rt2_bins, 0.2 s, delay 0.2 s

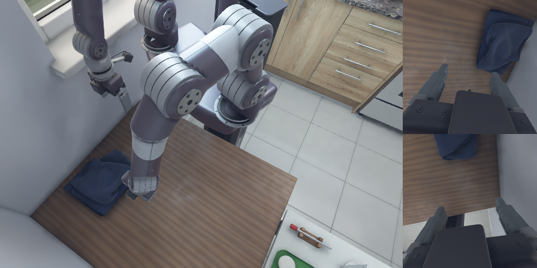R 296 -131 331, 0 -1 -100, 26 -96 0, 94. L 406 119 196, 11 -32 -94, 27 -90 33, 80. Base. Camera 416 420 957, -35 -37 -86, -76 65 3

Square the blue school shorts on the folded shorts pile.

0 128 128 128 128 128 128 0 128 128 132 132 126 107 34 128 128 128
